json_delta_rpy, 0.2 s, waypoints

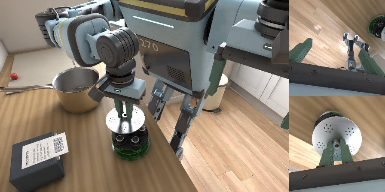R 393 103 132, 0 0 -100, 36 -93 0, 17. L 343 369 303, 0 0 -100, 0 -100 0, 110. Base. Camera 626 392 506, -57 -52 -64, -67 74 -1

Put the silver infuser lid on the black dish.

{"right": {"position": {"x": 0.3, "y": 11.4, "z": 0.1}, "rotation": {"roll": 0.2, "pitch": -0.1, "yaw": 0.0}, "grip": 0.12}, "left": {"position": {"x": -0.1, "y": -0.3, "z": 0.1}}, "base": {"forward": -0.1, "left": 0.1, "turn_left": 0.0}}
